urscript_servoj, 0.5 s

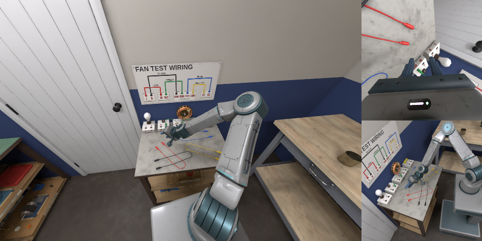R joints 50 56 59 127 20 -18 -10, 585 82 119, 60 44 -67, 27 67 69, 40. Torso joints 552. Base. Head -16 42. Camera 4 126 771, 72 -20 -67, -27 -96 0
servoj([0.8718, 0.9712, 1.0226, 2.2186, 0.3492, -0.3190, -0.1791])
rq_move(162)
set_torso([0.552])
set_base([0.000, 0.000, 0.0000])
set_head([-0.2727, 0.7325])

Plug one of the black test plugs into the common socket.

servoj([0.8818, 0.9731, 0.9524, 2.2111, 0.6927, 0.1798, 0.2282])
set_base([0.000, 0.000, 0.0002])
set_head([-0.2742, 0.7297])
